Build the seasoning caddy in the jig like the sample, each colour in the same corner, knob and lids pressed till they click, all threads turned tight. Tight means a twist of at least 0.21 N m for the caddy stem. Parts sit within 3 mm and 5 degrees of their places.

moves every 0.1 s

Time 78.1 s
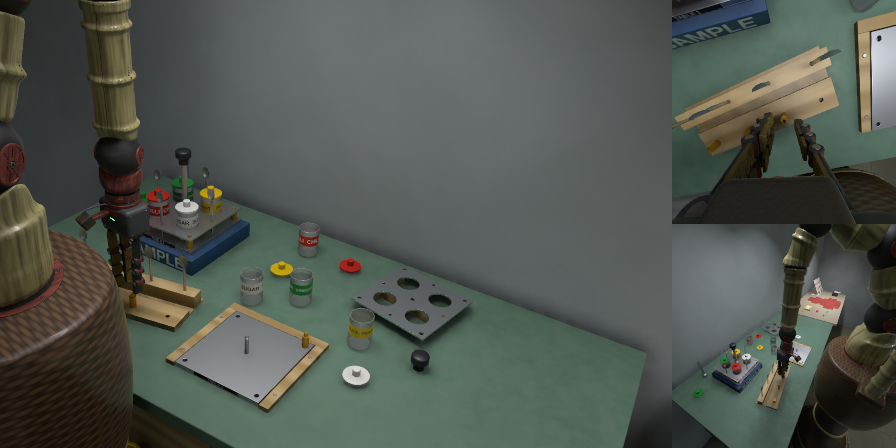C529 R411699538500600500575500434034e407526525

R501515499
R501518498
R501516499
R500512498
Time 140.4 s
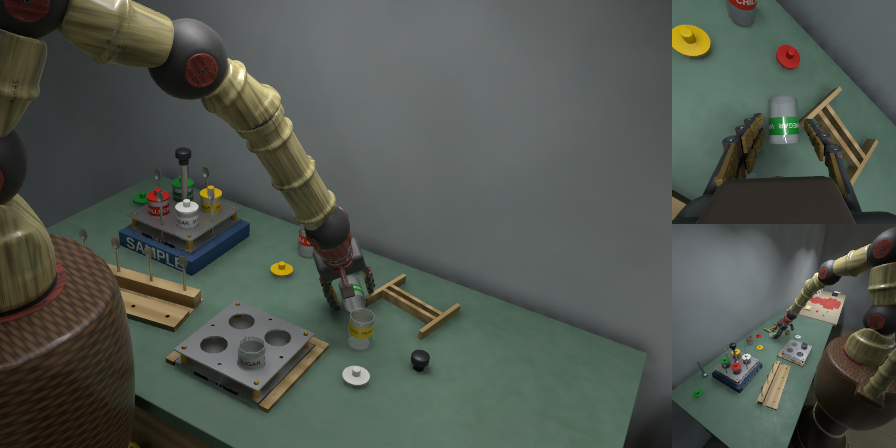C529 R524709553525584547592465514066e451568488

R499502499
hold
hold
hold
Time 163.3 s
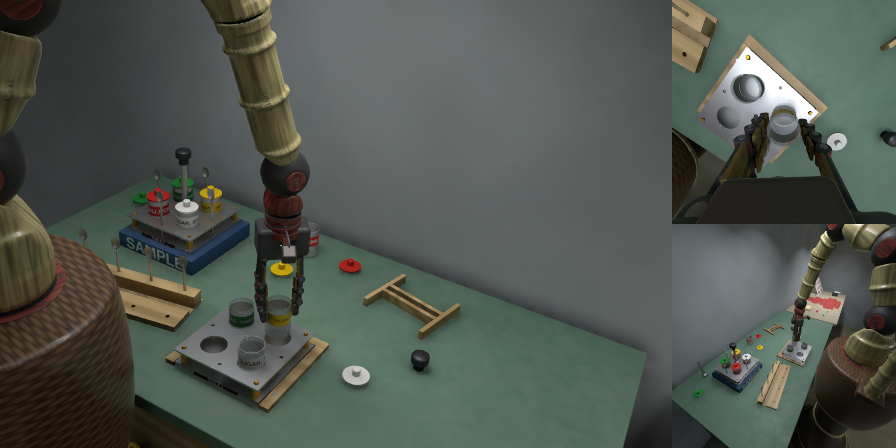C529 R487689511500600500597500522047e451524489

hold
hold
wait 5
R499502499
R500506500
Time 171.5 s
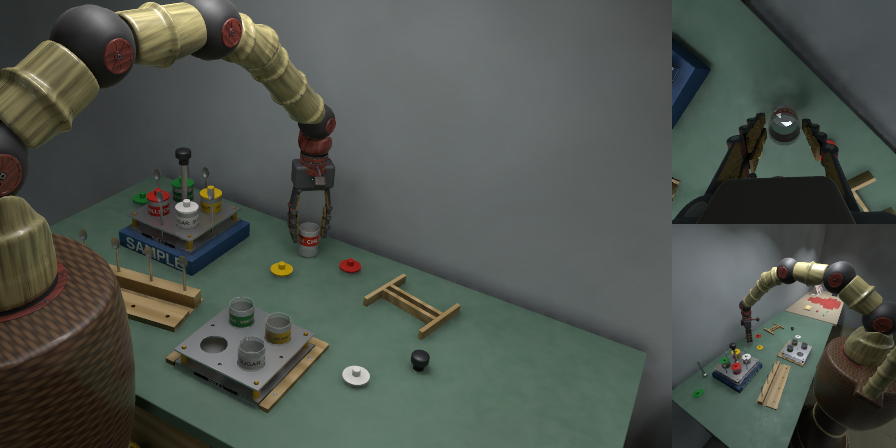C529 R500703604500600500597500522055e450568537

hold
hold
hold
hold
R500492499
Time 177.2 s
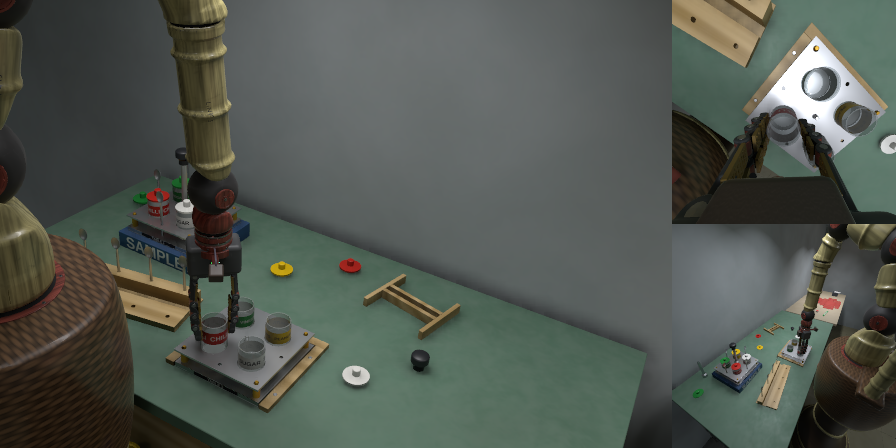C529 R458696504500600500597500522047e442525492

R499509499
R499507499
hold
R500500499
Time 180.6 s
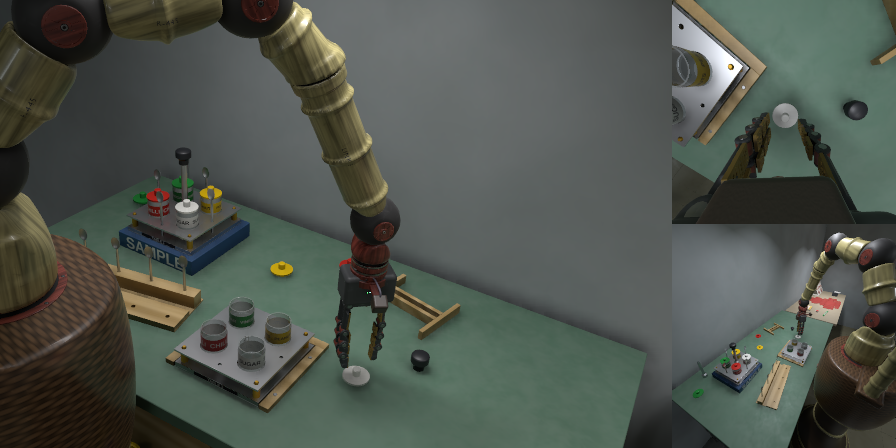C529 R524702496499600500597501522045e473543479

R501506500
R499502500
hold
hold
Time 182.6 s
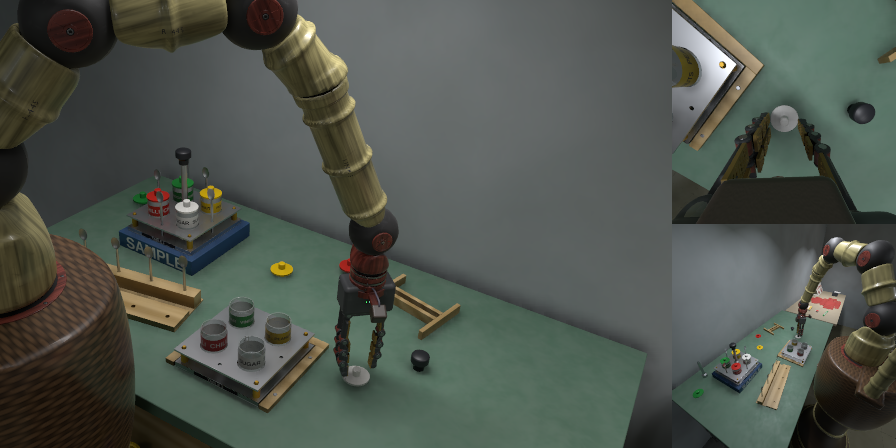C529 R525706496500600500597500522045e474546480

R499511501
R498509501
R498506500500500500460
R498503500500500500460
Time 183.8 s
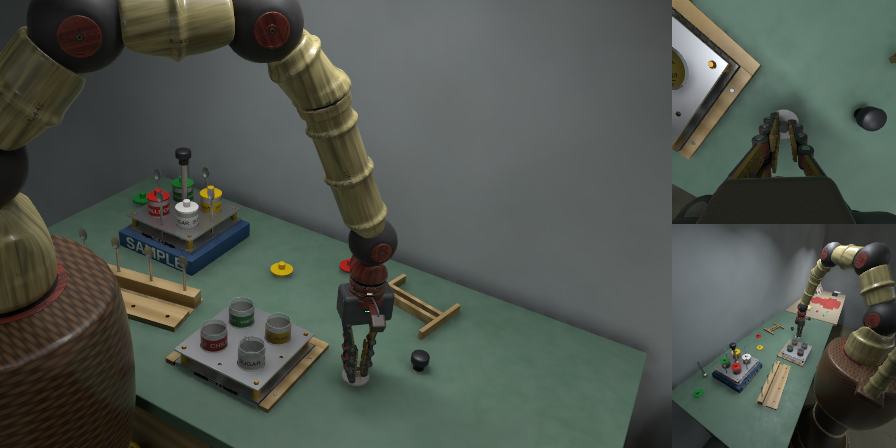C529 R525711497500600500597500523014e476550481

R498488499
R497478499
R491470499
R480470497
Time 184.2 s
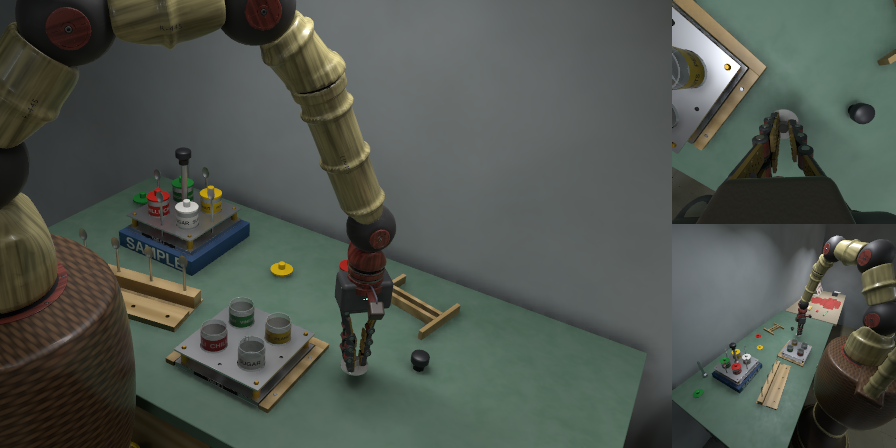C529 R522703496500600500597500522013e473545480

R469469496
R460469495
R453472494
R448476493
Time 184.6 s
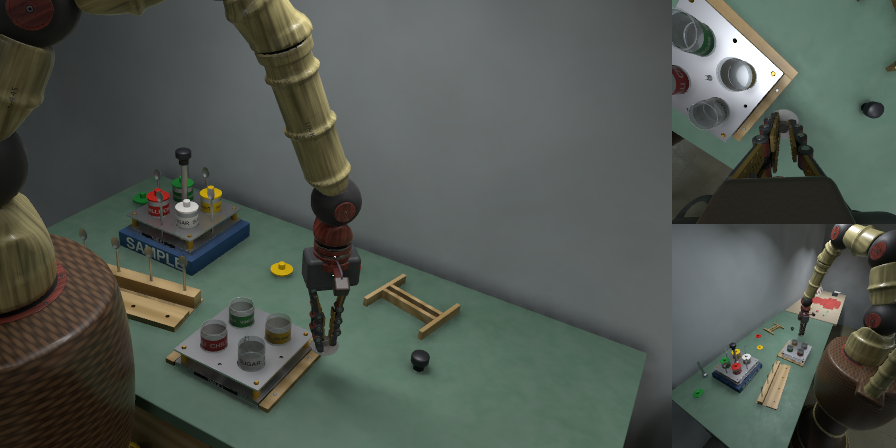C529 R506692495501600500597499523013e462531479

R446478493
R447479493
R451484494
R456491494
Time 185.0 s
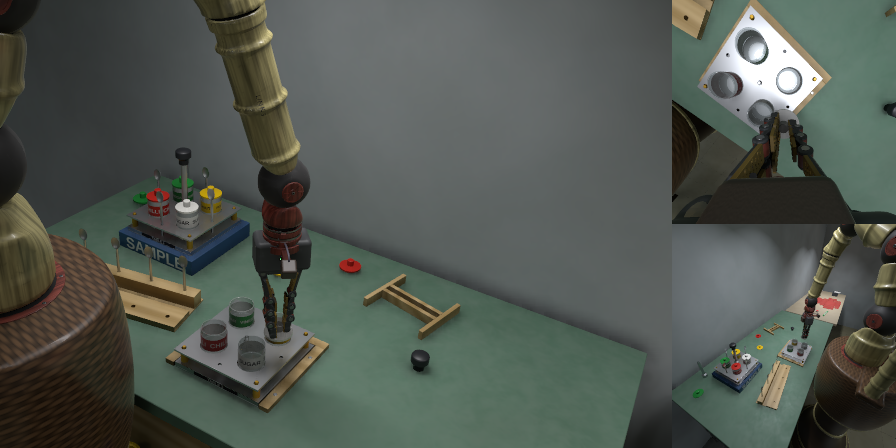C529 R485685494501600500597499523013e449520478

R466497496
R475501497e495497503
R485503498e500500504
R492503498e502501503
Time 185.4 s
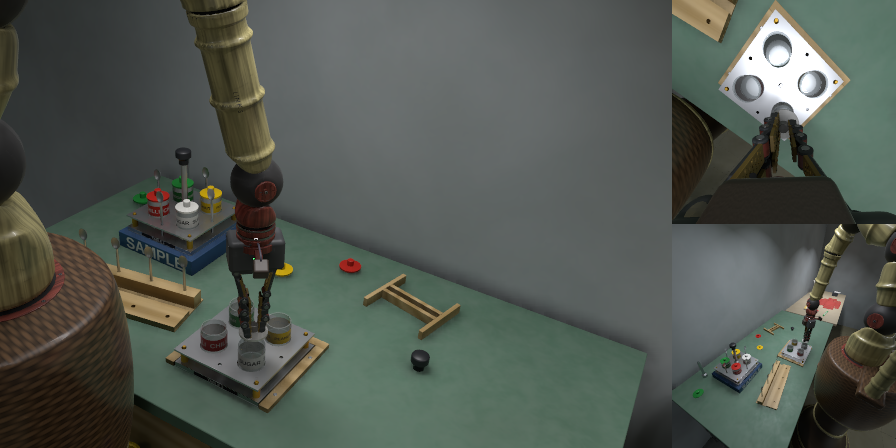C529 R476686493500600500597500523013e445518479

R496501498e502502502
Re501501501
hold
hold
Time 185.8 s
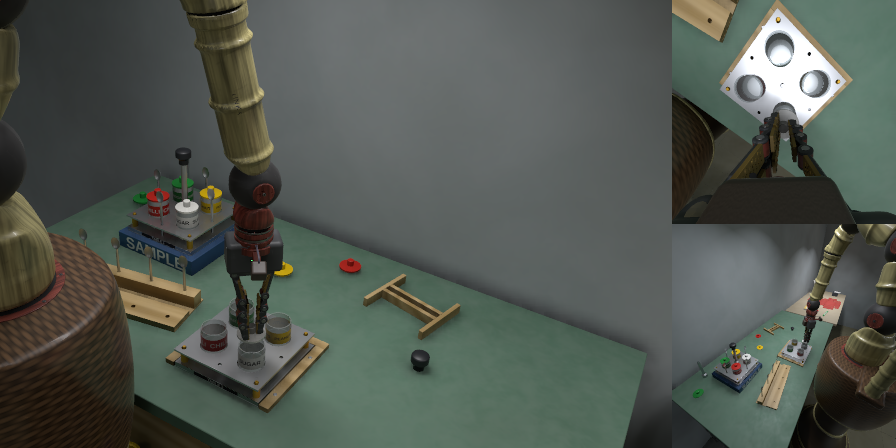C529 R475686493500600500597500522013e445518479

hold
hold
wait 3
R499503500
R500507500
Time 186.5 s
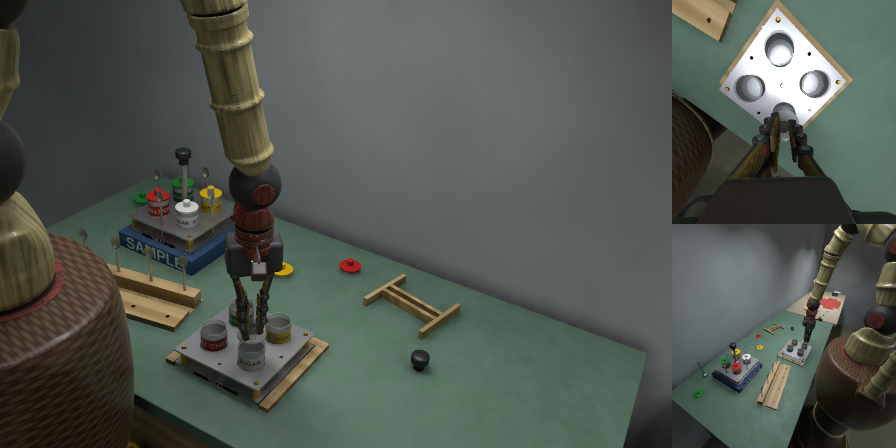C529 R475687493500600500597500522013e446518479

R500509500
R500508499
R499507499
R499505499
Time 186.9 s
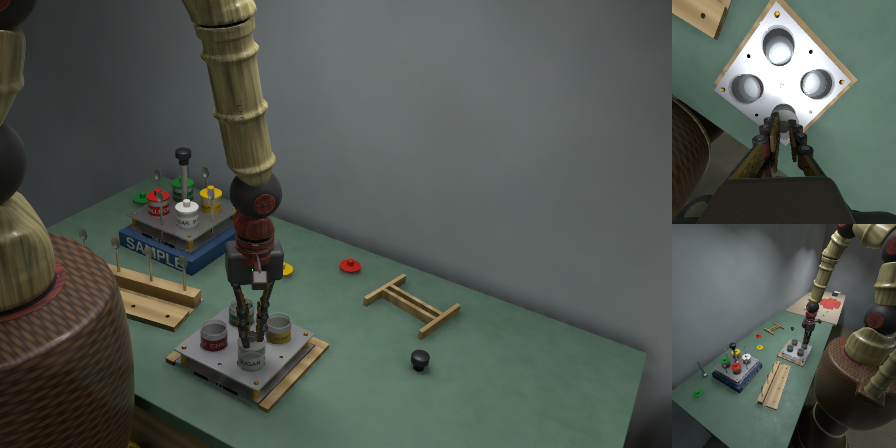C529 R476691493500600500597500522013e448521480

R498505499
R497507499
R497508499
R497511498
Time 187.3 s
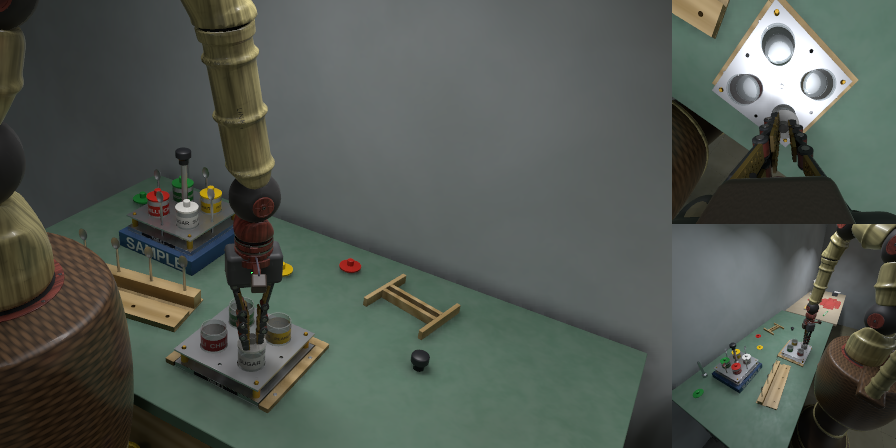C529 R476692493500600500597500523013e449523481

R496514498
R496516498
hold
hold
R496512498
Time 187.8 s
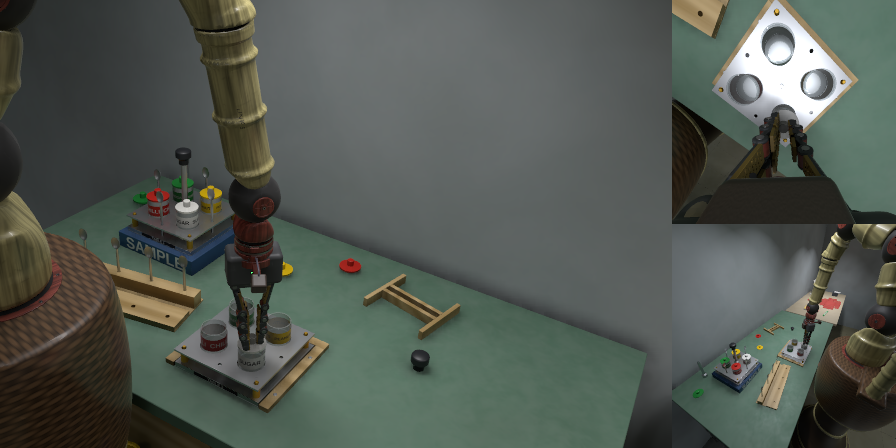C529 R476692493500600500597500523013e450523481

R497507499
R498504499
R498501499
R498500499
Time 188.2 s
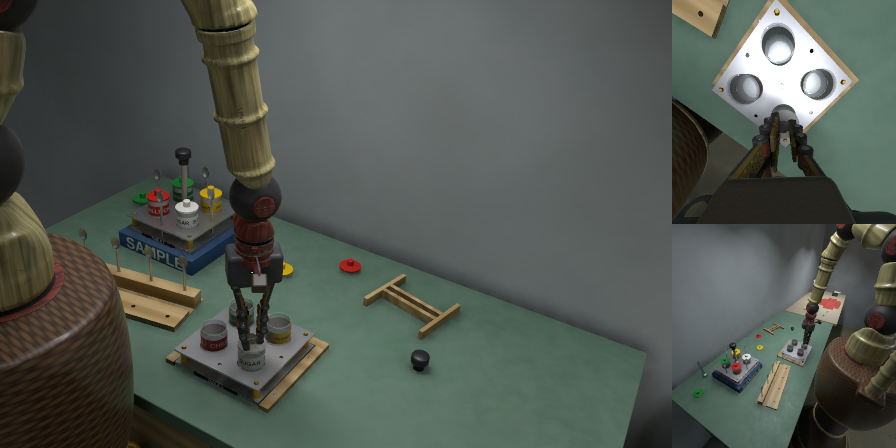C529 R476692493500600500597500523013e449523481

hold
hold
R498500500500500500514
hold
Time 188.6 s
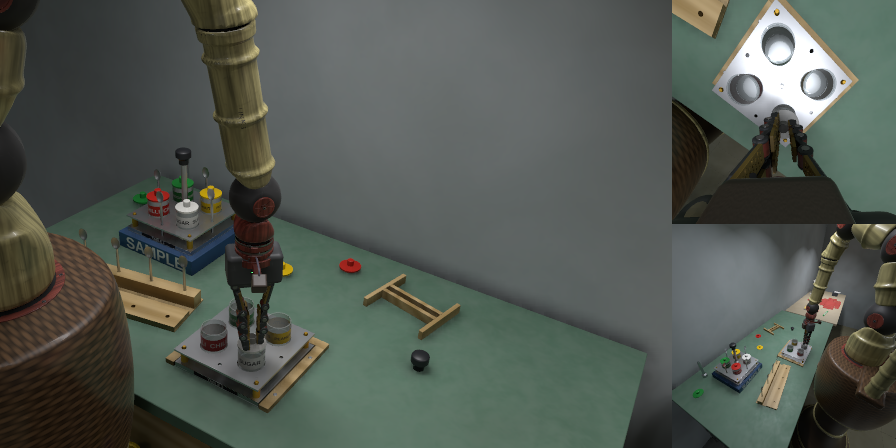C529 R476692493500600500597500523013e449523481

hold
hold
hold
hold
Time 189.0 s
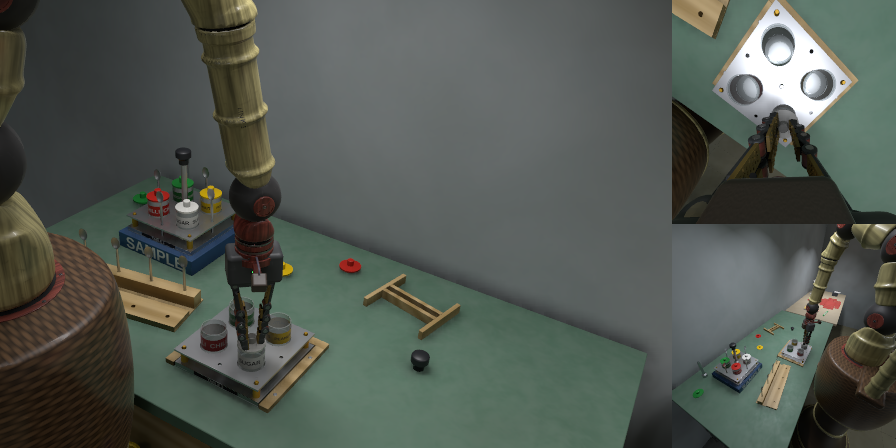C529 R476692493500600500597500523020e449523481

hold
hold
R498497499
R498491499
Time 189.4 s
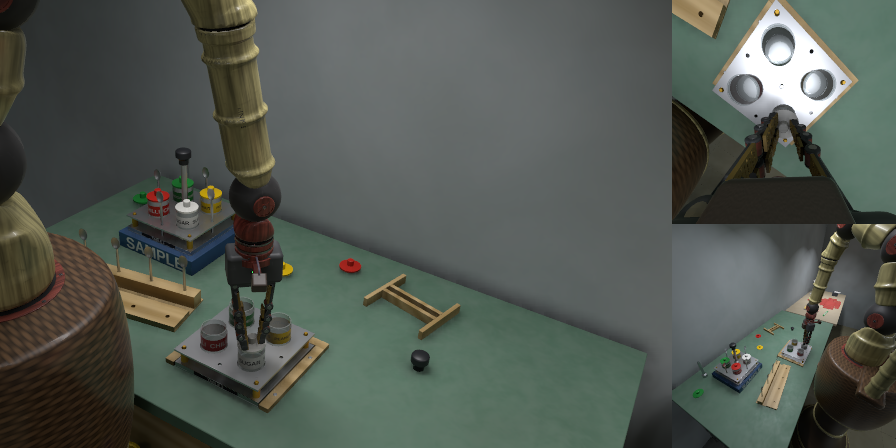C529 R476692493500600500597500523026e449522481

R499486505500500500518
R500483514
R500485526
R501489537
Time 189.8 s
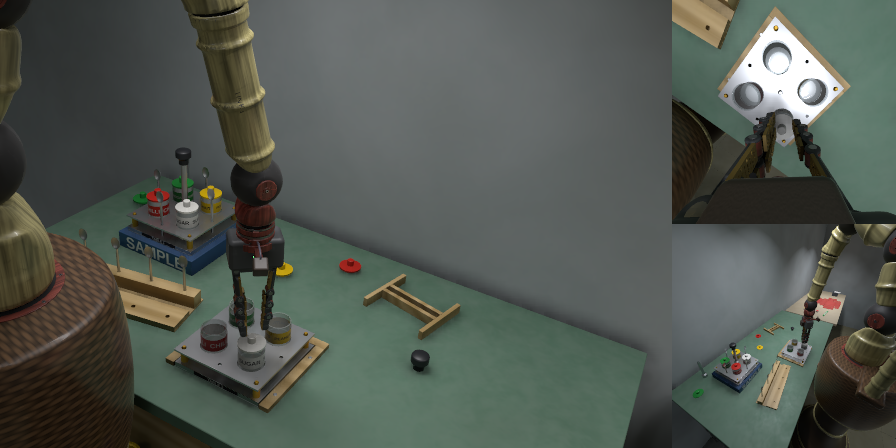C529 R476686498500600500597500523027e445519482

R502495547
R502501554
R502505557501500500500
R502507558
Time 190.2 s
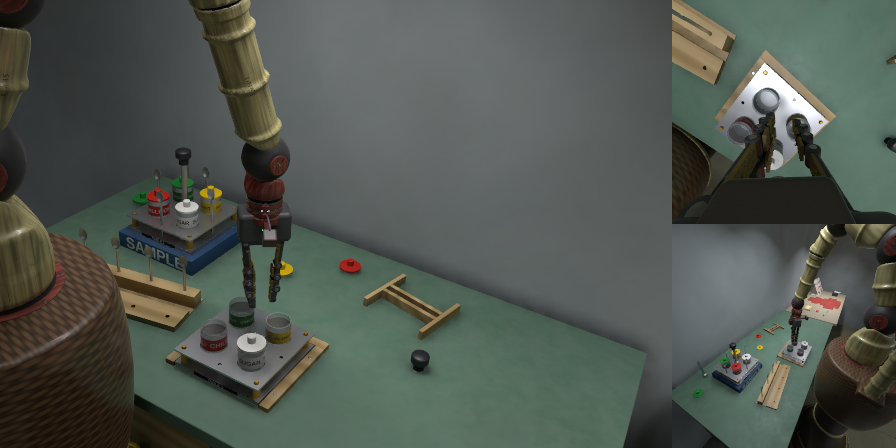C529 R478686519500600499597500523030e444522494

R502508557
R503508557
R503509557
R503509557
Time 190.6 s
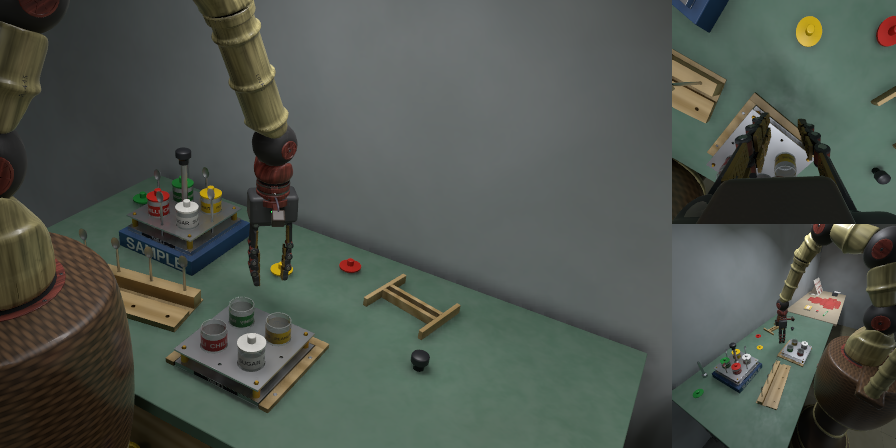C529 R481690543500600499597500523045e444530508

R503509557
R503508557
R503510554
R503515550
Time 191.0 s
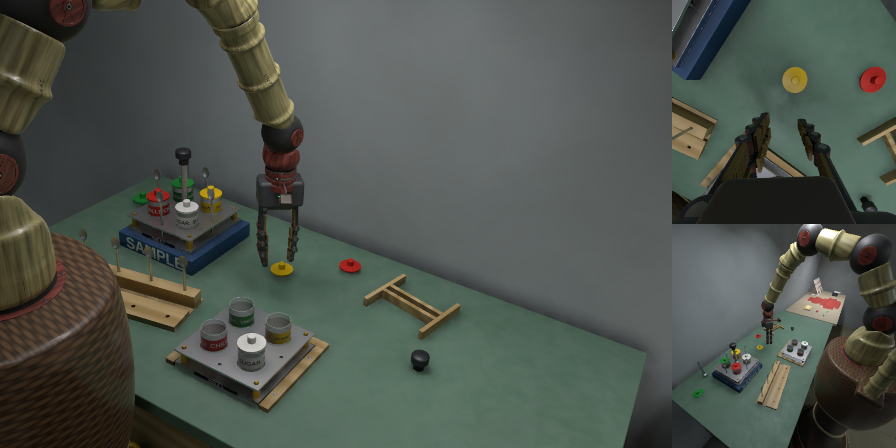C529 R484695567500600499597500523045e444540520

R502518540
R502516530
R502512519
R502508510
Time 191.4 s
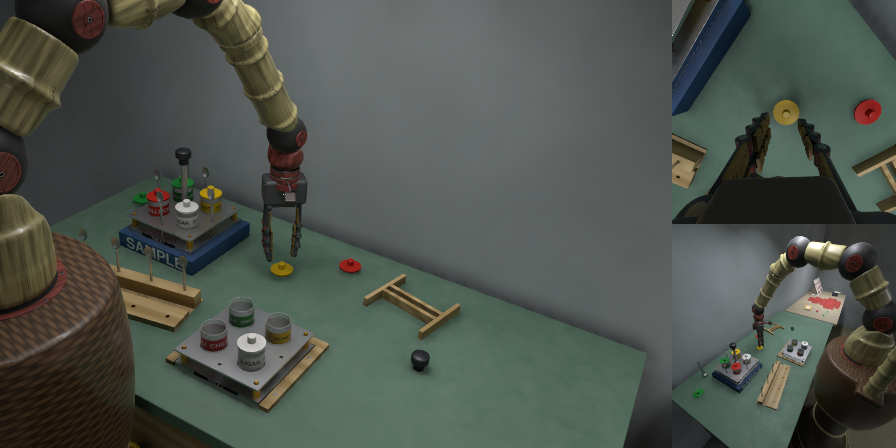C529 R485701580500600499597500523045e445550528

R501505504
hold
hold
hold
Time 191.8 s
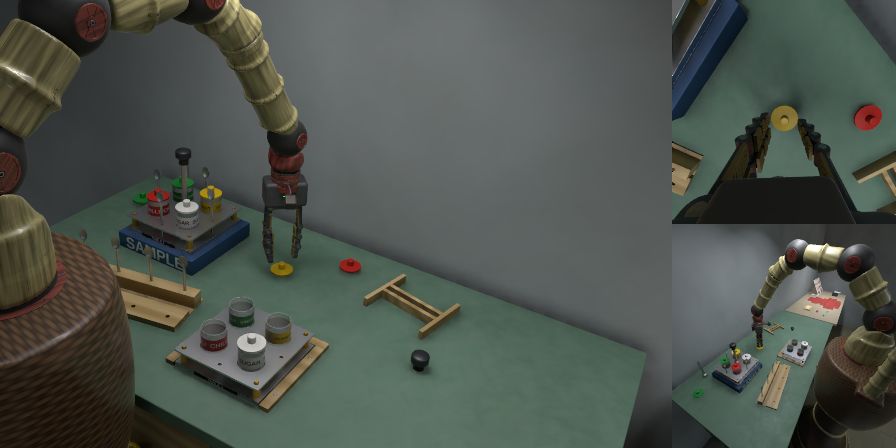C529 R485703582500600500597500523045e445552529

hold
hold
R501499497
R502499497
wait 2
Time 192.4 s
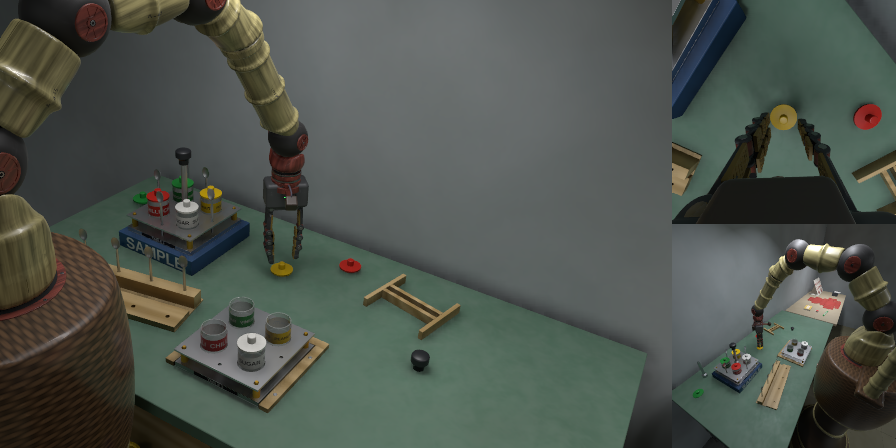C529 R486704582500600500597500523045e446552529

hold
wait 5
R500503499
R499509499
R499513499
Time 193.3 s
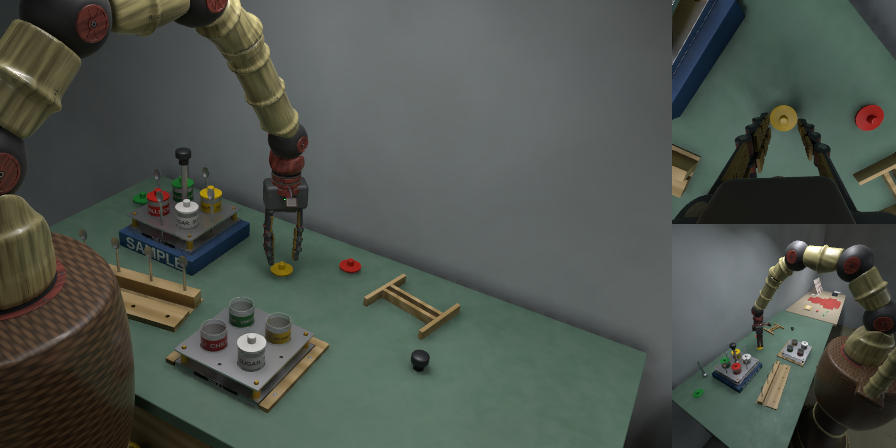C529 R486706582500600500597500523045e446554530

R500511499
R500509498
R500506498500500500460
R500504499501500500460
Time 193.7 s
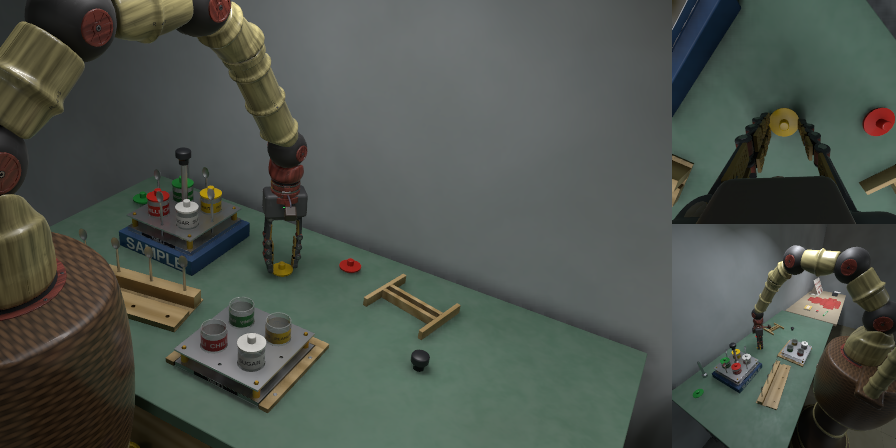C529 R486710582500600499597500523045e447557531

R500502499501500500460
hold
hold
R500499499500500500490
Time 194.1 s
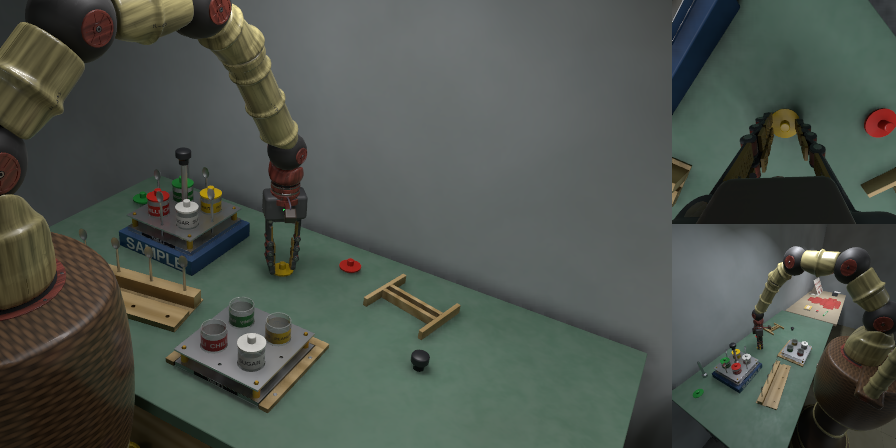C529 R486711582500600500597500523036e447558531

R500499499500500500490
R500499499500500500477
hold
hold
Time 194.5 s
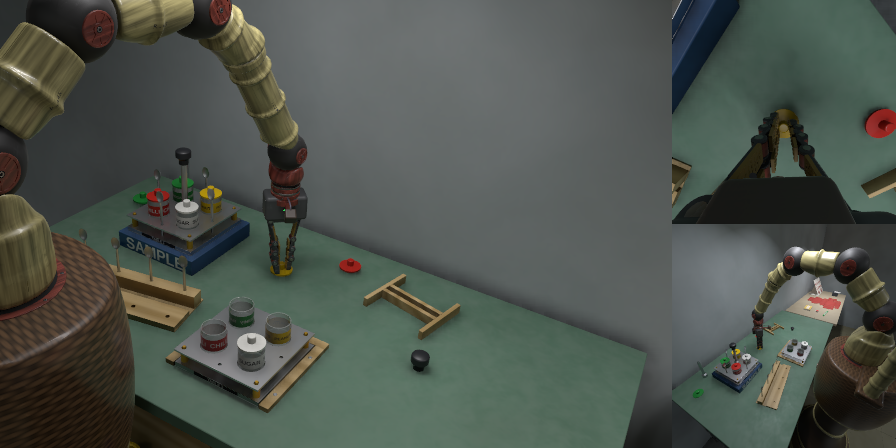C529 R486711582500600500597500523018e447558531

hold
hold
hold
R500488498
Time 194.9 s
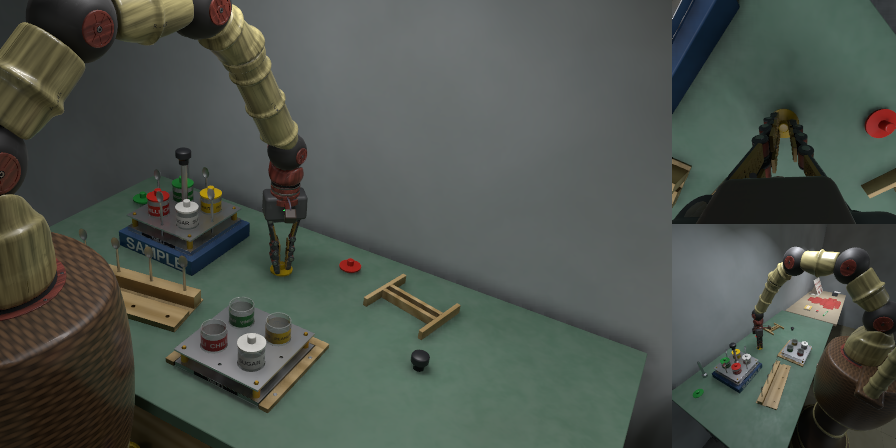C529 R486711582500600500597500523014e447558531

R500479497
R501471491
R501471480
R503472469
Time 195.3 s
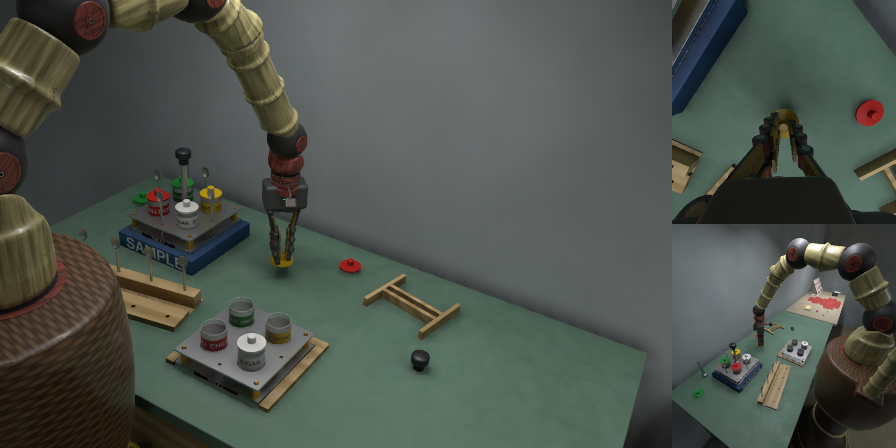C529 R486704580500600500597500523013e446550527

R504474460
R504479452
R504482448
R504484445
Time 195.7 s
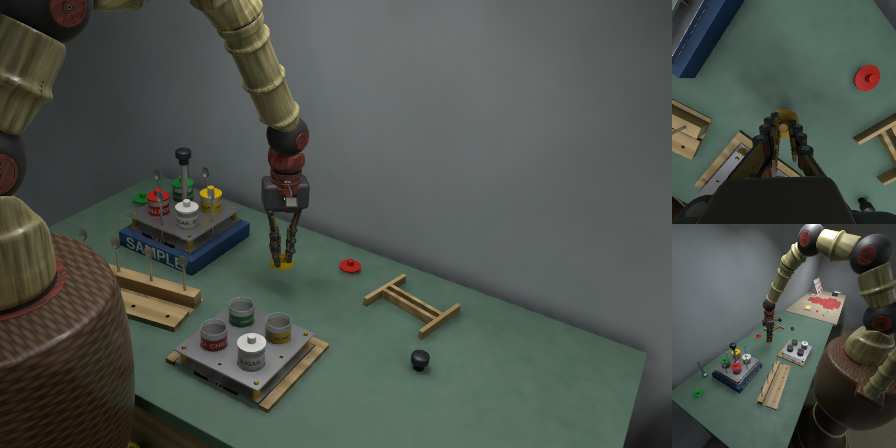C529 R486694560500600501597500523013e446537516

R504484445
R504483445
R504483445
R504484445
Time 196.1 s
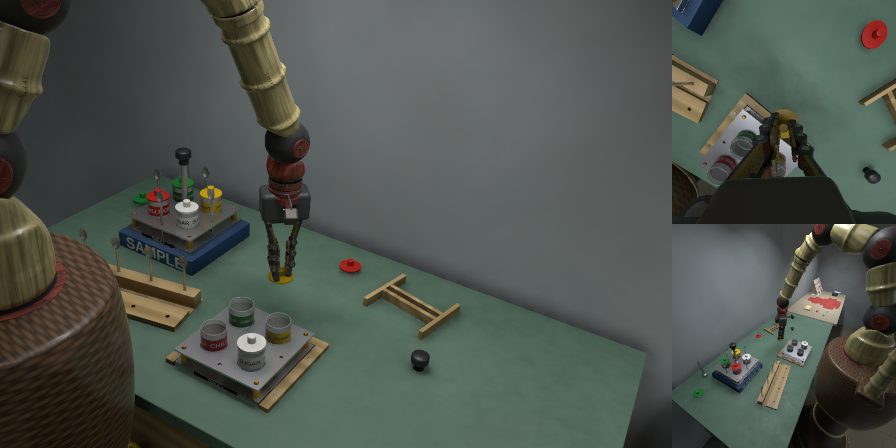C529 R486687538500600501597500523013e446528503

R504485446
R504490451
R503496457
R502502466
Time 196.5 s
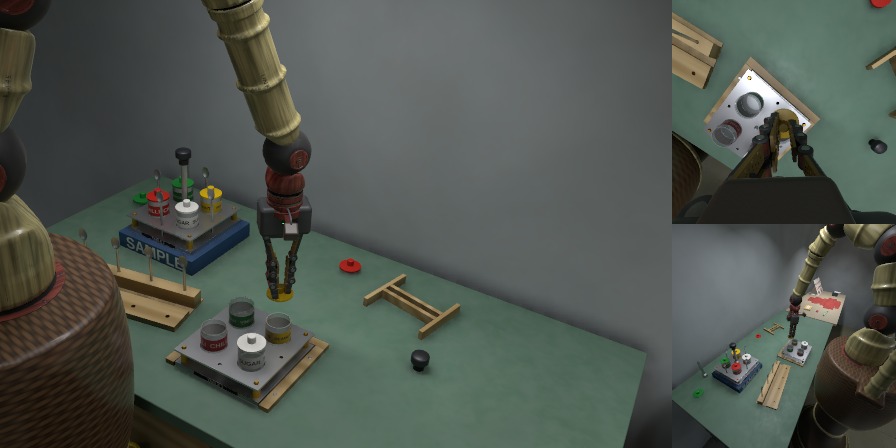C529 R487684518500600501597500523013e446522491

R502504476
R501505485
R500504492
R499501496
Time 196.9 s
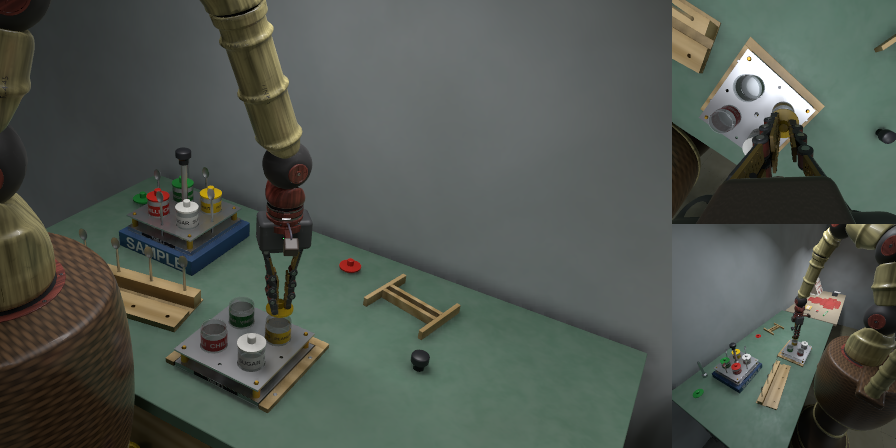C529 R487686511500600500597500523013e448522488

hold
hold
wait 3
R499499500
R498499501
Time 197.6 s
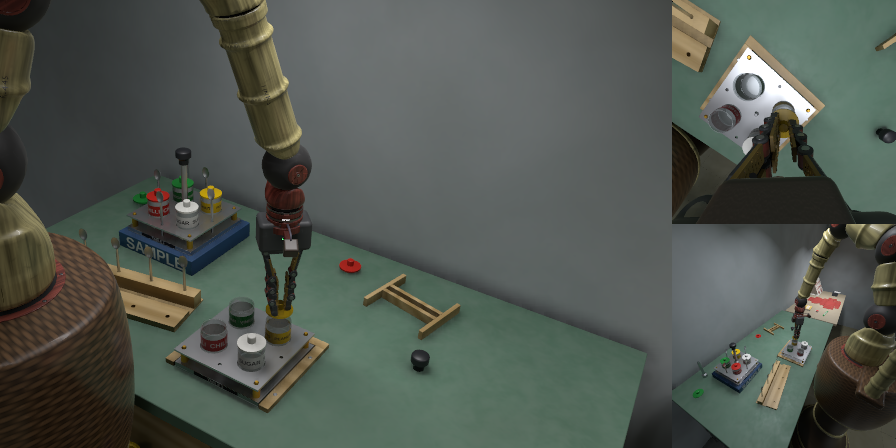C529 R487686511500600500597500523013e448522488

hold
hold
hold
hold
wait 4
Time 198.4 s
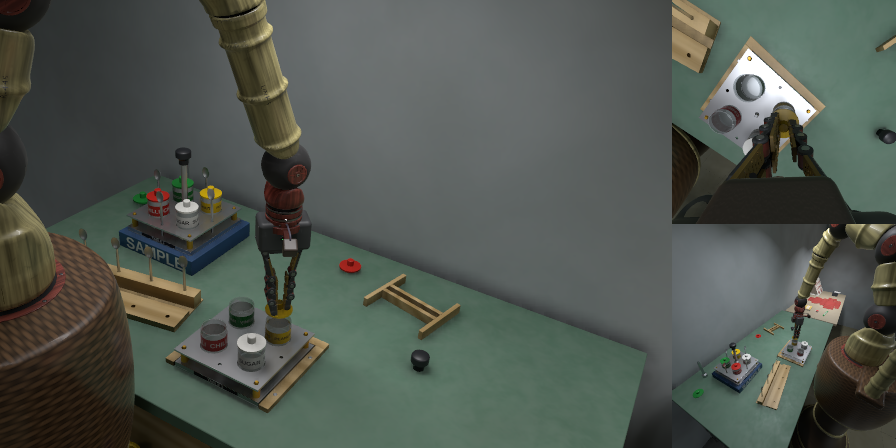C529 R487686511500600500597500523013e448522488

R499503499
R499507499
R499509499
R500507499
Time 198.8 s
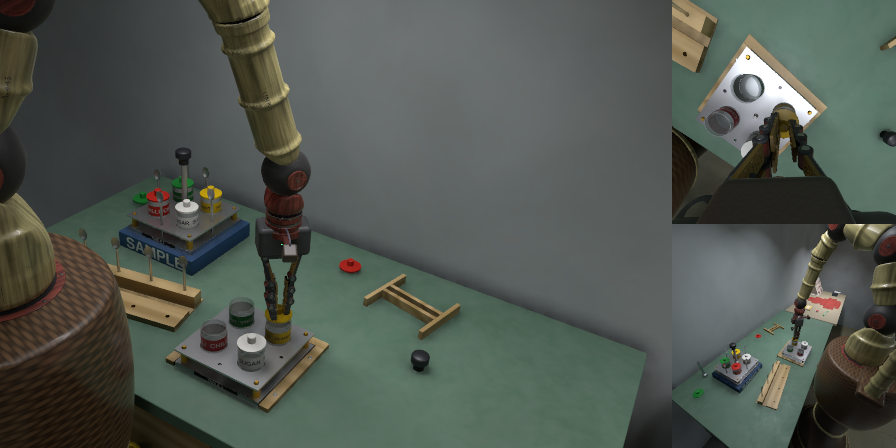C529 R487689511500600500597500523013e450524489

R500506499
R499505499
R498506499
R498507498
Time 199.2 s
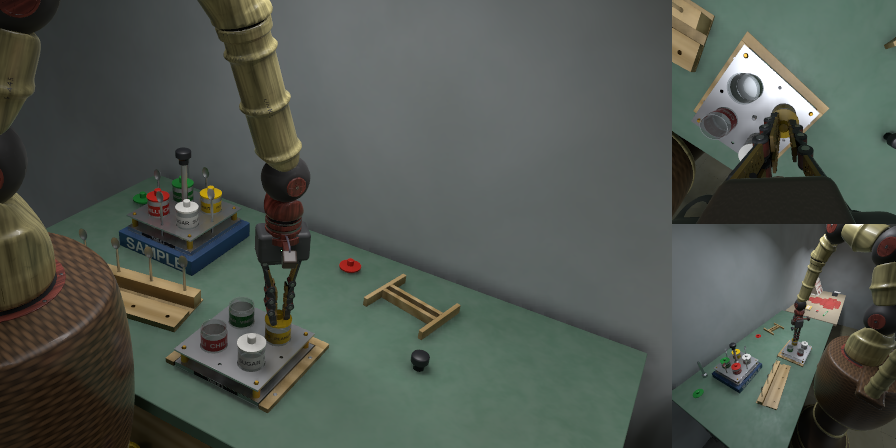C529 R487692511500600500597500523013e451526490

R498508498
R497512498
R497514498
R496516497
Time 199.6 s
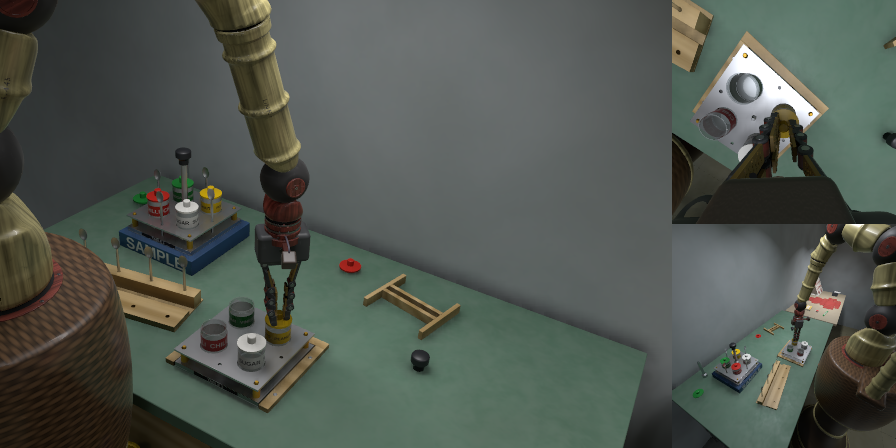C529 R487692511500600500597500523013e452527490

hold
hold
R497512497
R498507498500500500500
R498504499
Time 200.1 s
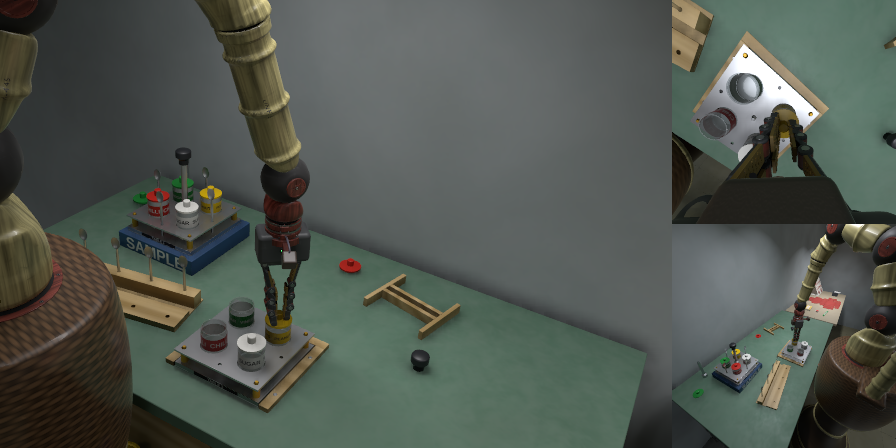C529 R487692511500600500597500523013e452527490

R499501499
R499500499
hold
hold
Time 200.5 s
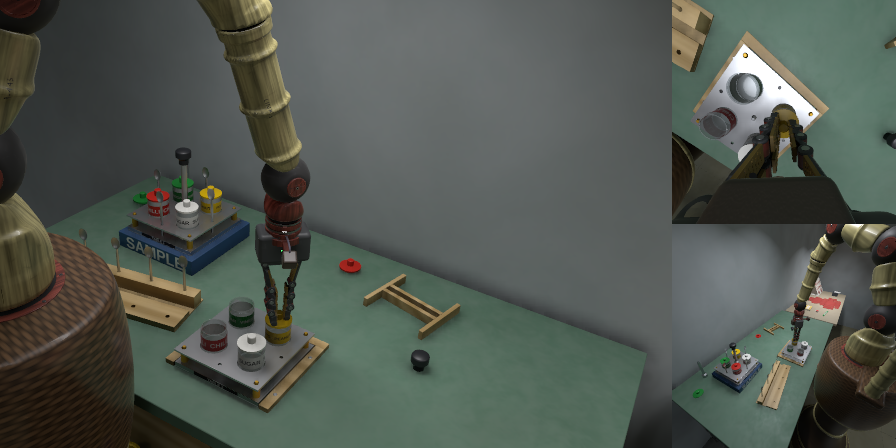C529 R487692511500600500597500523013e451527490

R499500499500500500514
hold
hold
hold
hold
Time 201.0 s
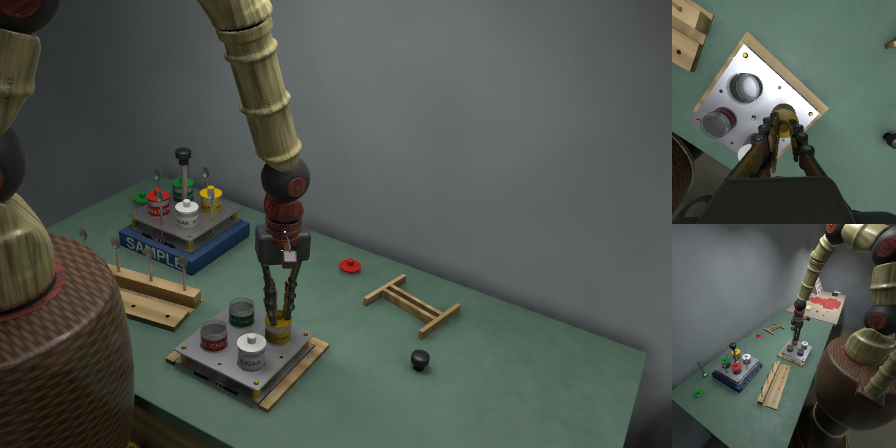C529 R487692511500600500597500523018e451527490

hold
hold
hold
R498497499
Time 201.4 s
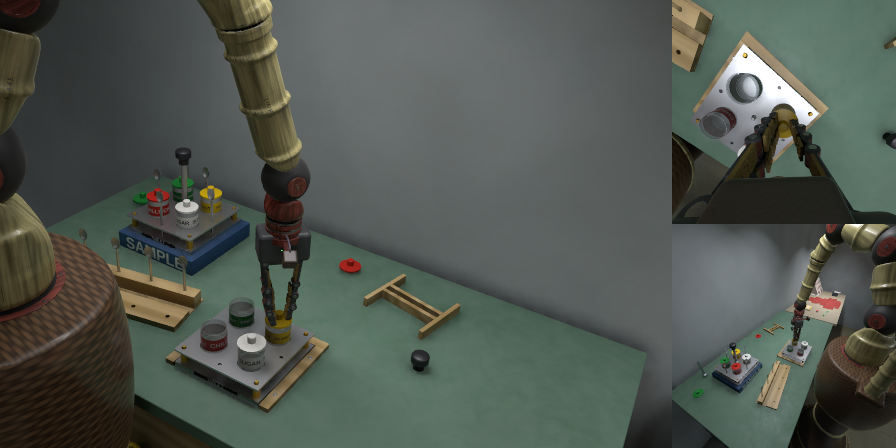C529 R487692511500600500597500523026e451527490

R498491499
R501486504500500500518
R505483513
R510485524
